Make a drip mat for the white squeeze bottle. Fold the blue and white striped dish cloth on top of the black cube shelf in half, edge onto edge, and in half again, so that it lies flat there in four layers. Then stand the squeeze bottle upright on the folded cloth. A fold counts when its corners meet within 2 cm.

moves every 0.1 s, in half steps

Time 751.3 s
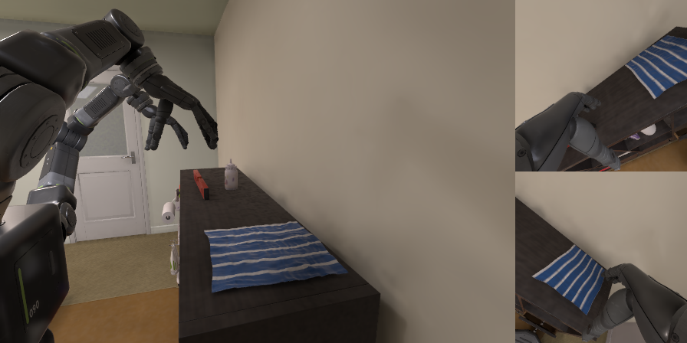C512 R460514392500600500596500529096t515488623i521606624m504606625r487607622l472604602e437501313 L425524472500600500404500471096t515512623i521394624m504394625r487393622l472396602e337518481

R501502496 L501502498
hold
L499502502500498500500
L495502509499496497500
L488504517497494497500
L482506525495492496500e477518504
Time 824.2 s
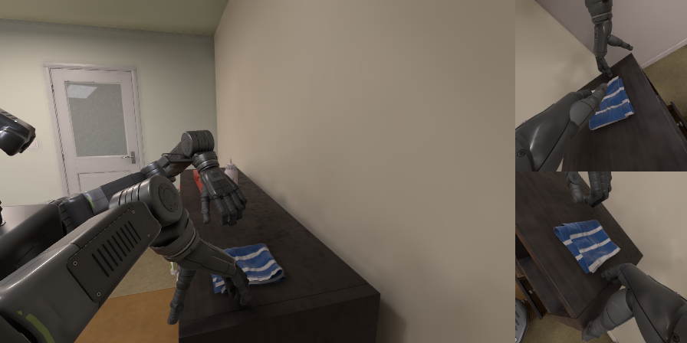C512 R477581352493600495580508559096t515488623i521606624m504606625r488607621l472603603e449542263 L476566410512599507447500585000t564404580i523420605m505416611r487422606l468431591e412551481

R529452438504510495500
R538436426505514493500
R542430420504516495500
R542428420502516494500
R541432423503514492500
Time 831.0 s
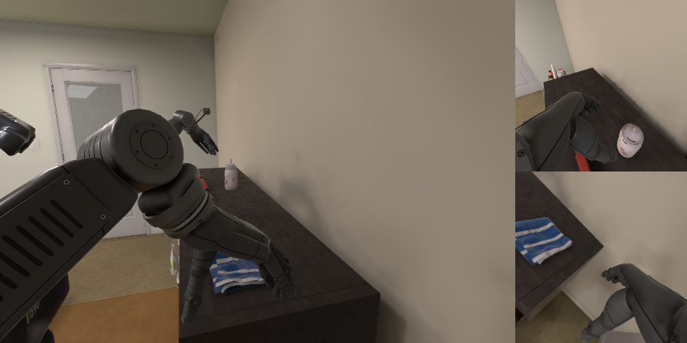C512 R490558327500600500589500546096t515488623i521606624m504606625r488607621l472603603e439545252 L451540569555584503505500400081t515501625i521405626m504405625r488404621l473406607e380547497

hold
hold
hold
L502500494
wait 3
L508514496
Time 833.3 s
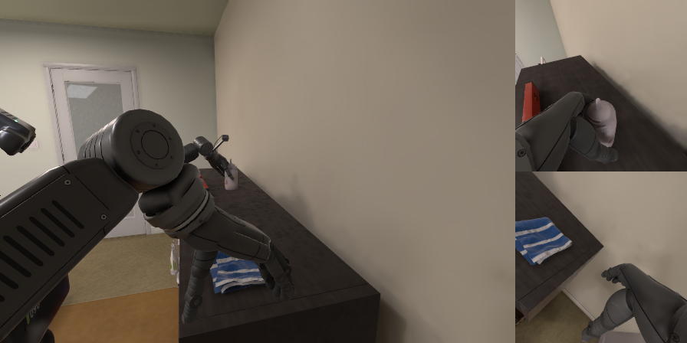C512 R491558327500600500589500546096t515488623i521606624m504606625r488607621l472603603e439545252 L471570566555584503505500400081t515501625i521405626m504405625r488404621l473406607e384560499

hold
Lt500499500i500502500m500503500r500504500l500509502
Lt500497500i500504500m500505500r500506500l500511502
Lt500497500i500504500r500506500l500509501
Lt500497500i500504500m500505500r500506500l500506500
Lt500497500i500504500m500505500r500506500l500506500
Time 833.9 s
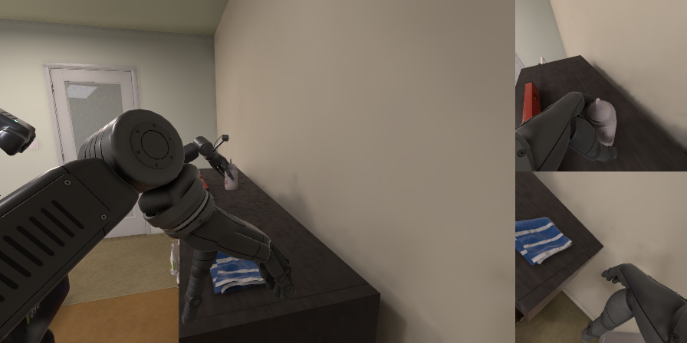C512 R491558327500600500589500546096t515488623i521606624m504606625r488607621l472603603e439545252 L471570566555584503505500400071t515497625i521410626m504411625r488412621l473419609e384560499

Lt500497500i500504500m500505500r500506500l500506500
Lt500497500i500504500m500505500r500505500l500506500
Lt500497500i500504500m500499500r500505500l500506500
Lt500497500i500504500m500498500r500505500l500506500
Lt500497500i500504500r500505500l500505500
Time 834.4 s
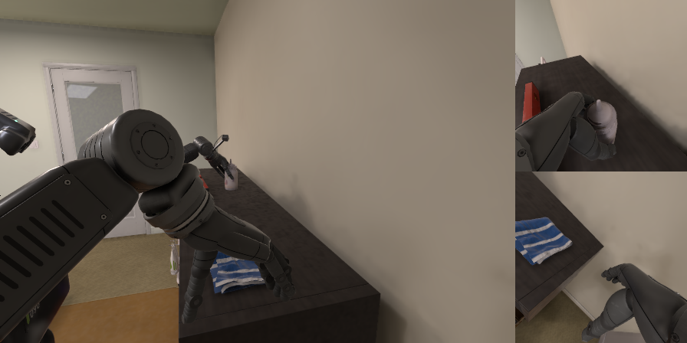C512 R491558327500600500589500546096t515488623i521606624m504606625r488607621l472603603e439545252 L471570566555584503505500400063t515493625i521417626m504413626r488421621l473429609e384560499

Lt500497500i500504500r500505500l500505500
Lt500496500i500505500r500505500l500505500
Li500505500r500501500l500505500
Lt500499500i500501500m500501500r500497500l500490501
Lt500494500i500501500m500502500l500485500
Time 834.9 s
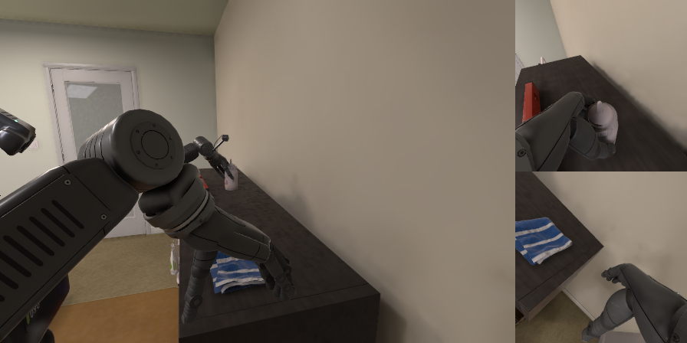C512 R491558327500600500589500546096t515488623i521606624m504606625r488607621l472603603e439545252 L471570566555584503505500400060t515492625i521420626m504413626r488422621l472428610e384560499

Lt500489499i500504499m500503499r500499500
Lt501488499i500506499r500501500
Lt501488499i500509499m500504500l500499500
Li500511499m500504500l500503500
Lr500502500
Lt501488499m500502500
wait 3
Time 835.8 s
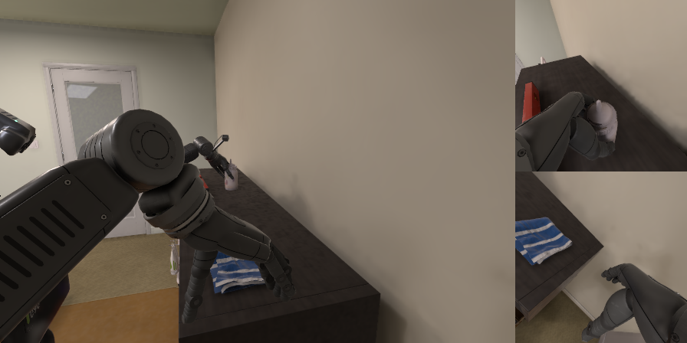C512 R491558327500600500589500546096t515488623i521606624m504606625r488607621l472603603e439545252 L471570566554584503505500400055t515489625i521420625m504417625r488422621l472423609e384560499

L499496497
L499484497
L499470497
L499460497
L497462497
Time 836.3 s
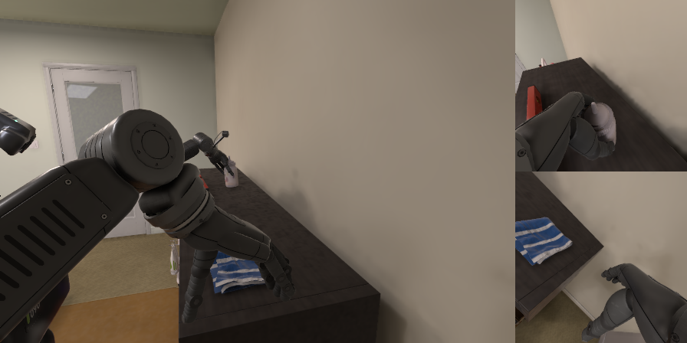C512 R491558327500600500589500546096t515488623i521606624m504606625r488607621l472603603e439545252 L471564566555584503505500400055t515489625i522421625m504417625r487422621l472423609e386557498

L497474497
hold
hold
hold
L499494478500504500500
L501488456500508500500
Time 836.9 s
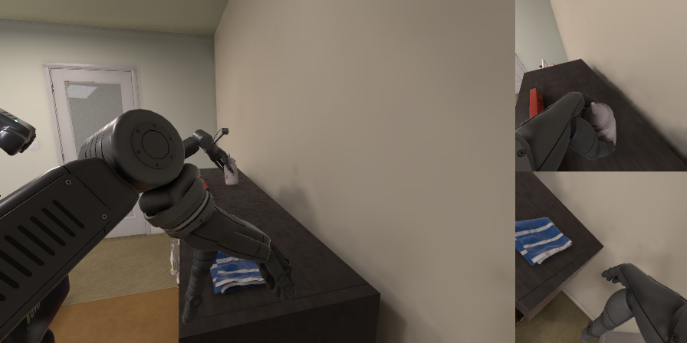C512 R491558327500600500589500546096t515488623i521606624m504606625r488607621l472603603e439545252 L471562566555584503505500400055t515489625i522421625m504417625r487422621l472423609e387556497

L507480424502516501500e464500512
L508476403502522501500
L510474385501526503500
L510480380499526502500
L512486374499528502500
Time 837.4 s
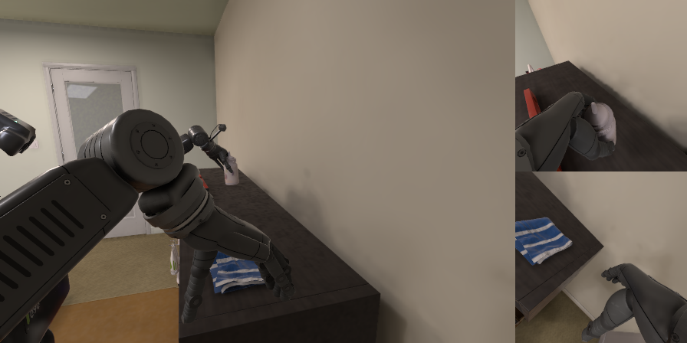C512 R490558327500600500589500546096t515488623i521606624m504606625r488607621l472603603e439545252 L473557543553584494488501401055t515489625i522421625m504417625r487422621l472423609e378557500

L512494374499528502500
L512496374499528502500e489498502
L513498377499528502500
L513496377500528500500
L514498375501528503500i499508499m500502499r501502500
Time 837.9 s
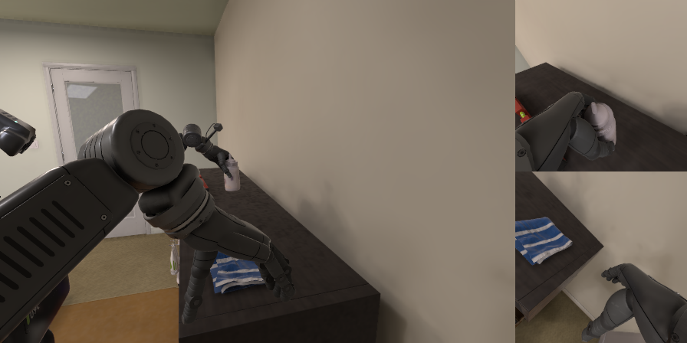C512 R491558327500600500589500546096t515488623i521606624m504606625r488607621l472603603e439545252 L476556513550585483466501406054t515489625i522421625m504417625r487422621l472423609e376558501

L514500375501526503500
L514500375499528502500
L513498377499528502500e522490493
L512498374499528502500e527486491
L511498376502528501500e535484487
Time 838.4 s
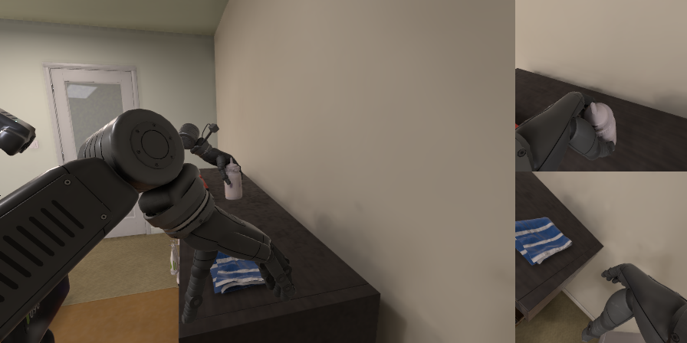C512 R491558327500600500589500546096t515488623i521606624m504606625r488607621l472603603e439545252 L479556483544586473446501416054t515489625i521421625m504417625r488422622l472423609e381556499

L513500377501528503500e540486485
L512498379499526502500
L513498377499526502500
L513500377500526500500
L513500377502528501500
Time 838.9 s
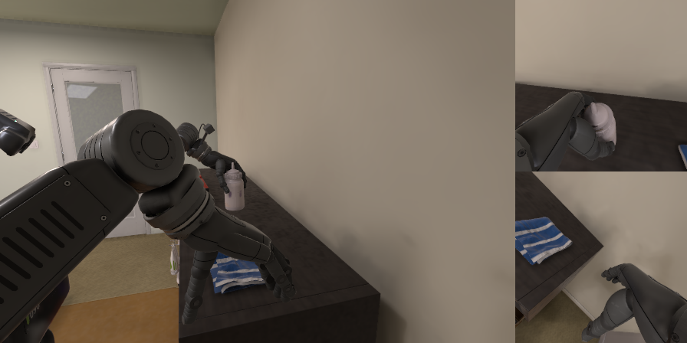C512 R491558327500600500589500546096t515488623i521606624m504606625r488607621l472603603e439545252 L483556453536587465429501430054t515489625i521421625m504417625r488422622l472423609e392554495

L512498379500528500500e555480467
L511498376499528502500
L511498376499528502500
L512500379501526503500
L513500377502526501500
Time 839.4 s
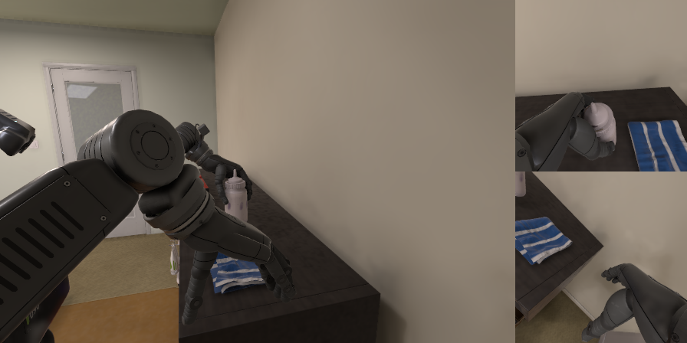C512 R491558327500600500589500546096t515488623i521606624m504606625r488607621l472603603e439545252 L485555427527587459416500446054t515489625i521421625m504417625r488422622l472423609e406550485

L512500379500526500500e559480443
L512498379500528500500e556480440
L512498381499528502500e556484435
L511504389501526503500e554492434
L508510401500524500500e545496442
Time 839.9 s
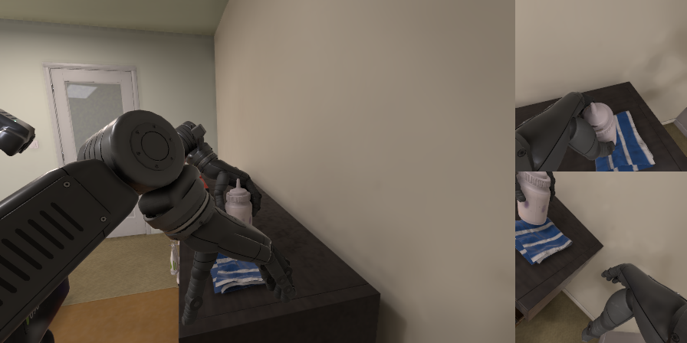C512 R491559327500600500589500546096t515488623i521606624m504606625r488607621l472603603e439545252 L489555395515588455406499467054t515489625i521421625m504417625r488422622l472423609e420546470

L507520424500518500500e533502457
L503528450498510499500
L500538477
L497544490
L496546499
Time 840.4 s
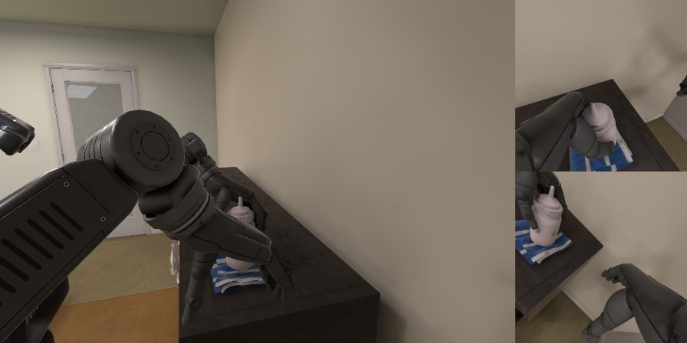C512 R491558327500600500589500546096t515488623i521606624m504606625r488607621l472603603e439545252 L490562382511588454403499476054t515489625i521421625m504417625r488422622l472423609e426549465

L497542501
L497528501
hold
hold
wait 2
L497500503
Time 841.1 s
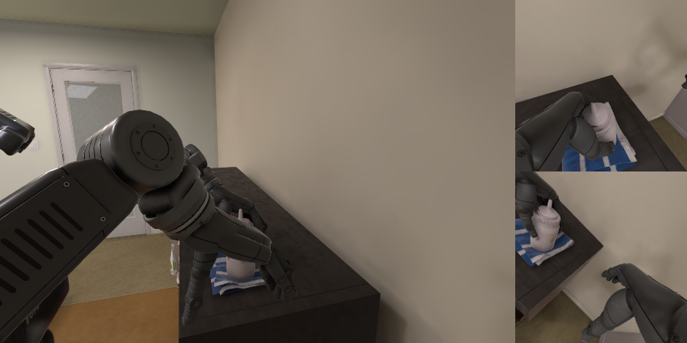C512 R491558327500600500589500546096t515488623i521606624m504606625r488607621l472603603e439545252 L490568382511588453403499475054t515489625i521421625m504417625r488422622l472423609e426552466

L496500505
L495500507
hold
hold
hold
L497502501t500493500i499505500
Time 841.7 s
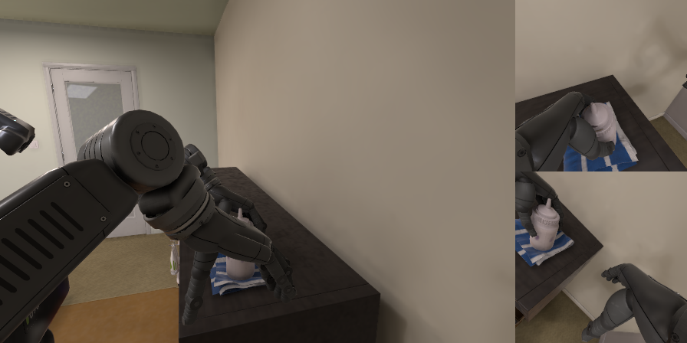C512 R491558327500600500589500546096t515488623i521606624m504606625r488607621l472603603e439545252 L490568383511588453403499475055t515489625i521421625m504417625r488422622l472423609e426553466

Lt500499500i500501500m500501500r500501500
Lt500501500i500499500m500499500r500499500l500499500
Lt500501500i500498500m500498500r500498500l500498500
Lt500501500i500498500m500497500r500497500l500497500
Lt500502500i500497500m500497500r500497500l500497500
Lt500506500i500491500m500493500r500490500l500490500
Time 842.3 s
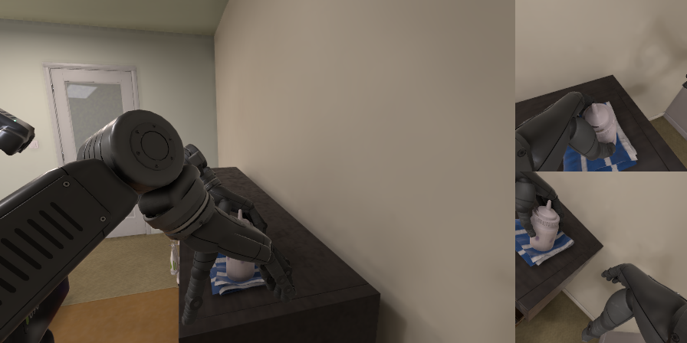C512 R491558327500600500589500546096t515488623i521606624m504606625r488607621l472603603e439545252 L490568383511588453403499475060t515491625i521418626m504414625r488419622l472420609e426553466

Lt500511500i500486500m500488501r500484500l500484498
Lt500513500i500486500m500487501r500485500l500485496
Lm500493500r500490500l500491496
hold
hold
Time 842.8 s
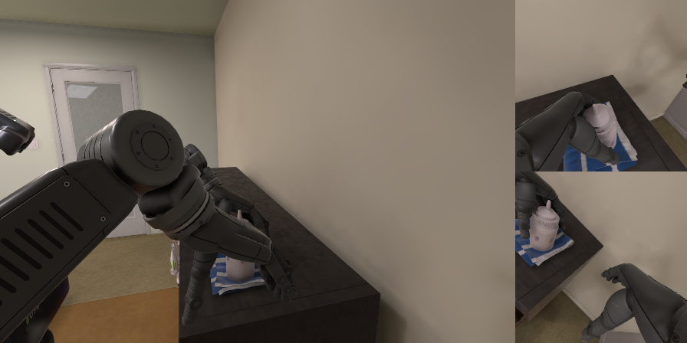C512 R491558327500600500589500546096t515488623i521606624m504606625r488607621l472603603e439545252 L490568383511588453403499475090t515506625i521401626m504401625r488401622l472403606e426553466

hold
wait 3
L496494505
L493478512
L491456524
L490438535
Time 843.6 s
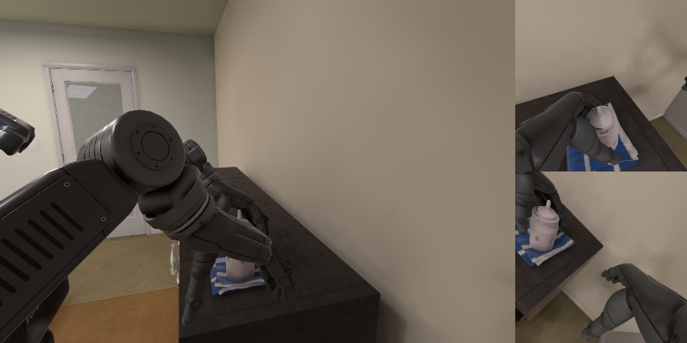C512 R491558327500600500589500546096t515488623i521606624m504606625r488607621l472603603e439545252 L490565384511588453403499476090t515506625i521401626m504401625r488400622l473404606e425551467

L489426543e479460511
L488422545e477458511
L488418545
L488422545
L489426541
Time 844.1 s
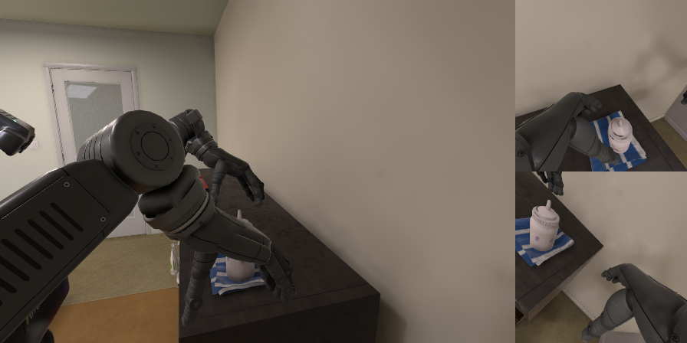C512 R491558327500600500589500546096t515488623i521606624m504606625r488607621l472603603e439545252 L487546395511588453403499475090t515506625i521401626m504401625r488400622l473404606e420543469

L490440535
L491456524
L495478515
hold
hold
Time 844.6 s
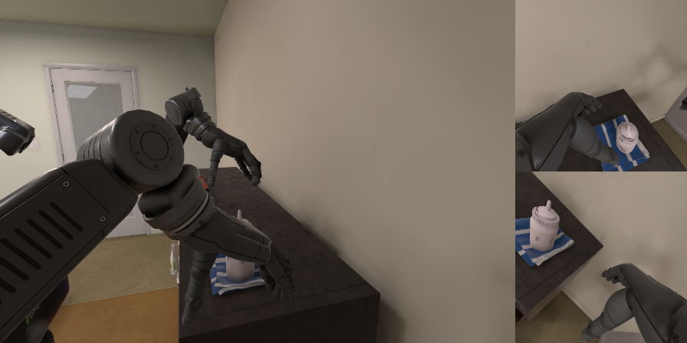C512 R491558327500600500589500546096t515488623i521606624m504606625r488607621l472603603e439545252 L486536399511588453403499475090t515506625i521401626m504401625r488400622l472404606e418539469

hold
L497502501
hold
L497502501
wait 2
R487508519500502500500 L497502501
R476518538501506498500
R461528560499508497500
R452534574499510496500
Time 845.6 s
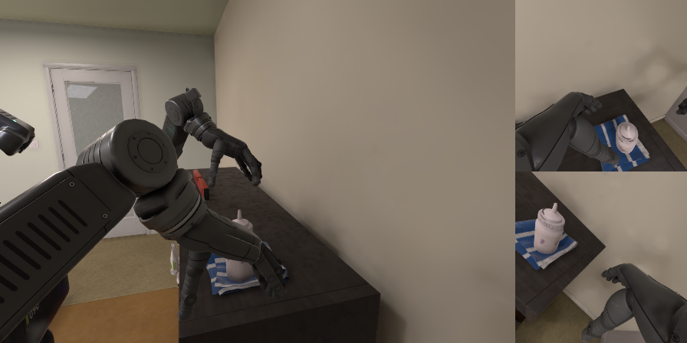C512 R487561332501600500590499543096t515488623i521606624m504606625r488607621l472603603e440544253 L486536399511588453403499475090t515506625i521401626m504401625r488400622l472403606e418539469

R446538583501510496500
R446540583501510496500
R446540583501512498500e528456551
R446540583501512498500e531450562
R447538581503512497500e530450570
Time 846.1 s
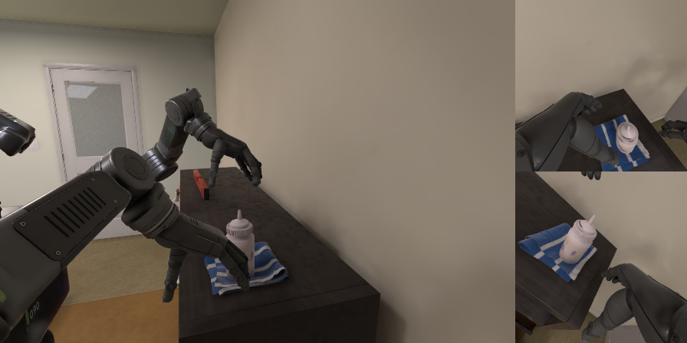C512 R475570352503600501594497534096t515488623i521606624m504606625r488607621l472603603e447535265 L486537399511588453403499475090t515506625i521401626m504401625r488400622l472403606e418539469

R452538574503510497500
R464540559
R477542540500504500500
R489540524
R493538512
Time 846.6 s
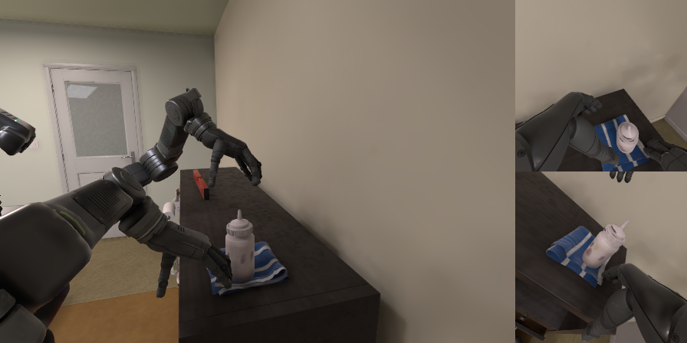C512 R468579365505600501595495529096t515488623i521606624m504606625r488607621l472603603e453529278 L486536400511588453403499475090t515506625i521401626m504401625r488400622l472403606e418539469

R496532505
R497526501
R498516499
hold
hold
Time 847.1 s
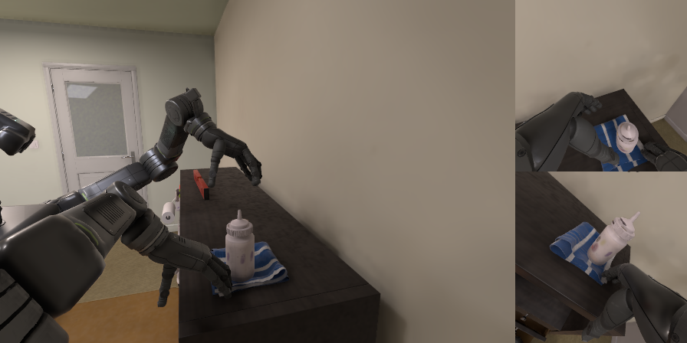C512 R468584365505600501595495529096t515488623i521606624m504606625r488607621l472603603e455531279 L486536400511588453403499475090t515506625i521401626m504401625r488400622l472402606e418539469

hold
R492502497
R488500493
R484500490
R484500490
R484504492
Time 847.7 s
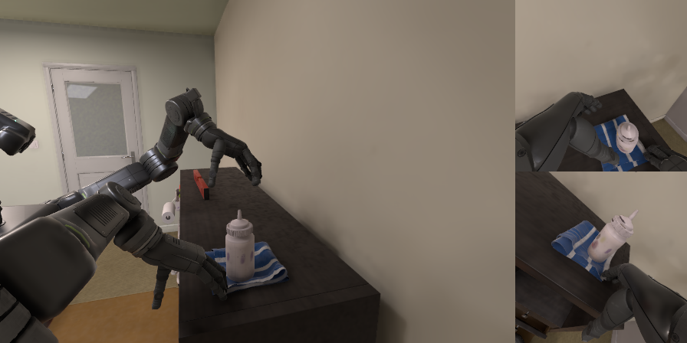C512 R465584363505600501595495529096t515488623i521606624m504606625r488607621l472603603e454531278 L486536400511588453403499475090t515506625i521401626m504401625r488400622l472402606e418539469

R486506493
hold
hold
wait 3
R496482499e489486496
R498462495
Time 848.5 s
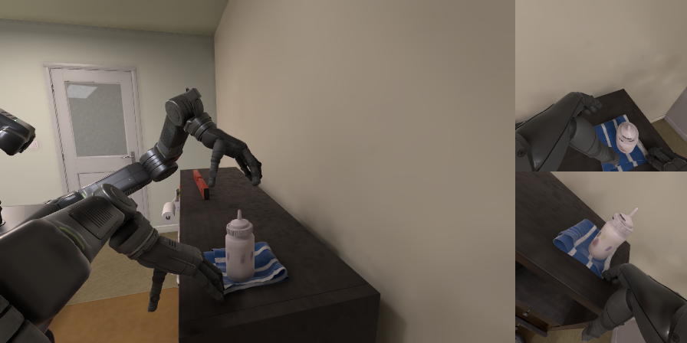C512 R464584363505600501595495529096t515488623i521606624m504606625r488607621l472603603e454531277 L486536400511588453403499475090t515506625i521401626m504401625r488400622l472402606e418539469

R505444485500498500500
R517442470
R537442445499494502500
R553446426499490504500
R561448414499488504500
